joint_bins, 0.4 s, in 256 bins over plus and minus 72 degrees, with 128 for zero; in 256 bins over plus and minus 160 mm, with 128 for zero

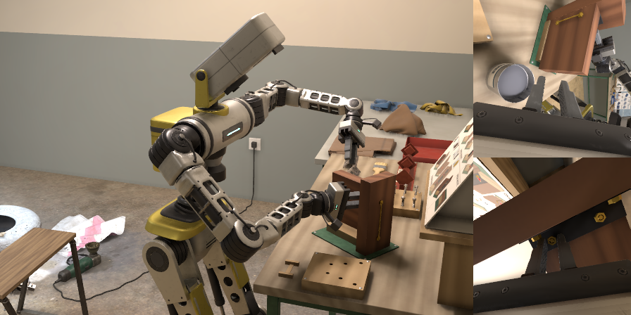R joints 50 11 -86 98 -31 -37 7, 454 180 970, 66 75 -7, -22 10 -97, 18. L joints 98 102 -104 97 138 -78 -24, 336 405 1007, 21 -74 -64, -29 -67 68, 24. Torso joints 427. Base. Camera 880 -1400 1667, -45 83 -33, 88 47 0

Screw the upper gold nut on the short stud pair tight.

130 127 115 115 73 126 112 42 128 128 128 128 128 128 128 56 128 128 128 128
